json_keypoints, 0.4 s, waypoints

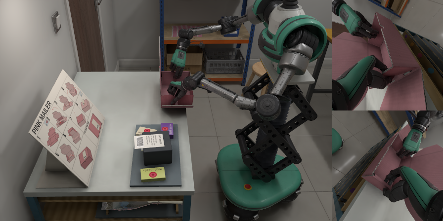R 515 -108 57, 30 -17 -94, 6 99 -16, 15, tips 15 35 123, 23 65 124, 6 65 124, -10 42 60, -22 40 54. L 539 107 26, 50 10 -86, -18 98 1, 0, tips 13 -37 124, 23 -49 125, 8 -49 122, -10 -43 56, -22 -42 51. Base. Camera 576 1401 901, 0 -81 -58, -100 0 0
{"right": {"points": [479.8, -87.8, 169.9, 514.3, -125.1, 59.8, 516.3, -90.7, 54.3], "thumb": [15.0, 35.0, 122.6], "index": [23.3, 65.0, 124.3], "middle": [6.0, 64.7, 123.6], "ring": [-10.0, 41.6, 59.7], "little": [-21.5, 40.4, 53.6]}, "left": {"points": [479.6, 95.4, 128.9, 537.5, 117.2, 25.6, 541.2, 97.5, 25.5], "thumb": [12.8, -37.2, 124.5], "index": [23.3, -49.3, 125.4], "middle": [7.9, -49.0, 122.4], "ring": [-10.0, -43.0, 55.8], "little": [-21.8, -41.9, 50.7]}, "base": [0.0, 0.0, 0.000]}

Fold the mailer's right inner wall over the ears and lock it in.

{"right": {"points": [475.0, -104.6, 164.5, 514.1, -123.1, 52.1, 515.4, -102.8, 51.1], "thumb": [17.9, 53.5, 115.5], "index": [22.2, 55.8, 122.3], "middle": [6.1, 55.7, 120.7], "ring": [-10.0, 41.6, 58.7], "little": [-21.3, 40.3, 53.6]}, "left": {"points": [480.7, 94.5, 126.8, 538.0, 116.3, 23.2, 541.6, 96.6, 23.0], "thumb": [20.0, -75.7, 104.5], "index": [17.4, -29.8, 115.5], "middle": [4.4, -38.2, 116.2], "ring": [-10.1, -43.2, 55.7], "little": [-21.3, -41.5, 51.0]}, "base": [-0.1, -0.2, -0.001]}
